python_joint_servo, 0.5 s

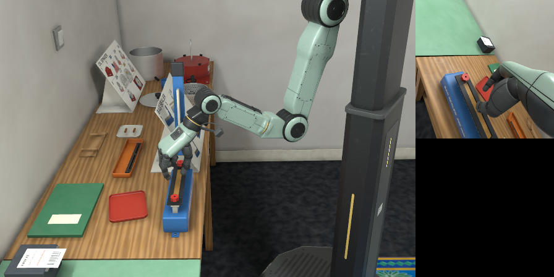R joints -59 10 113 -3 -85 -10, 370 461 154, 13 -7 -99, 43 90 -1, 19, tips 19 30 149, 20 83 150, 8 53 89, -13 48 80. Torso joints 691. Base. Camera -492 1414 941, 54 -71 -46, -81 -59 -4
arm.servo_j([-1.029, 0.178, 1.967, -0.059, -1.489, -0.168])
arm.gripper.move(0.019)
arm.move_thumb(0.019, 0.030, 0.149)
arm.move_index(0.020, 0.083, 0.150)
arm.move_middle(0.008, 0.053, 0.089)
arm.move_ring(-0.013, 0.048, 0.080)
torso.move(0.691)
base.move(0.000, 0.000, 0.000)

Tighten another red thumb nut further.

arm.servo_j([-1.012, 0.245, 1.781, 0.278, -1.394, -0.410])
arm.move_thumb(0.020, 0.030, 0.149)
arm.move_ring(-0.013, 0.048, 0.079)
